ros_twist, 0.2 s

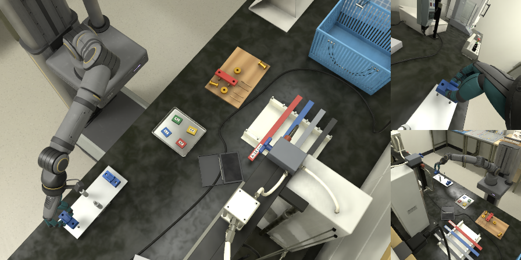R 431 -470 53, 34 0 -94, 1 -100 0, 21, tips 13 22 105, 18 55 105, 4 55 105. Base. Camera 847 -369 1222, -23 29 -93, 79 62 0

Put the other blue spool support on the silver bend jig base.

twist: {linear: {x: 0.010, y: 0.004, z: -0.002}, angular: {x: 0.00, y: 0.01, z: 0.00}}
gripper: {position: 0.006}
thumb: {thumb_x: 0.000, thumb_y: 0.000, thumb_z: 0.000}
index: {index_x: 0.000, index_y: 0.000, index_z: 0.000}
middle: {middle_x: 0.000, middle_y: 0.000, middle_z: 0.000}
cmd_vel: {linear: {x: 0.004, y: 0.002}, angular: {z: 0.00}}
